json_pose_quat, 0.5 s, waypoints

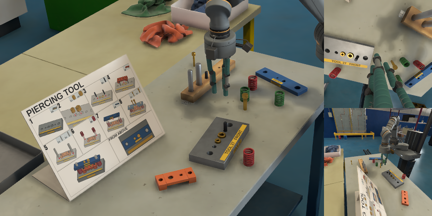R 490 210 135, -1 1 -100, 91 -41 -2, 32. Base. Camera -315 1513 1081, 53 -65 -55, -80 -59 -8
{"arm": {"position": [0.490, 0.210, 0.135], "rotation": [0.006, -0.840, -0.542, 0.004], "gripper": 0.032}, "base": [0.000, 0.000, 0.000]}

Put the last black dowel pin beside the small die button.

{"arm": {"position": [0.630, 0.065, 0.181], "rotation": [0.000, -0.840, -0.542, 0.003]}}
